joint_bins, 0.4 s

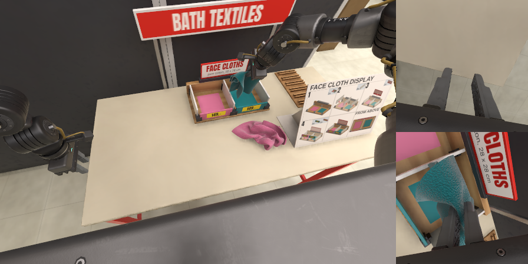R joints 99 42 -123 86 -42 -15 -131, 691 -374 215, 54 -3 -84, 83 -10 54, 8. L joints 99 50 -120 126 -67 -9 77, 400 329 173, 0 0 -100, -100 -6 0, 30. Torso joints 860. Base. Head -12 58. Camera 118 -14 721, 52 -11 -85, -21 -98 0

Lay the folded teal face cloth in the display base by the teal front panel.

101 118 126 74 178 146 81 11 129 128 128 129 127 129 129 69 126 128 128 128 128 128
